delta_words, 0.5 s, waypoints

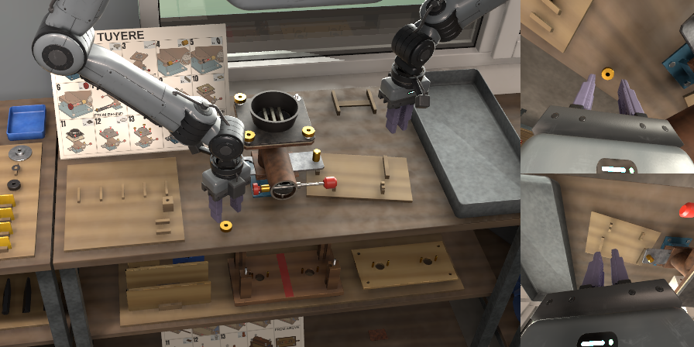R 345 1077 1290, 0 100 0, -91 0 -41, 18. L -28 1209 1141, 0 100 0, 78 0 63, 43. Base. Camera 2075, 3 69 72, 100 -4 0

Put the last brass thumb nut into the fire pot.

R right 0 L down 48 away 2 ccw 1 B500500500
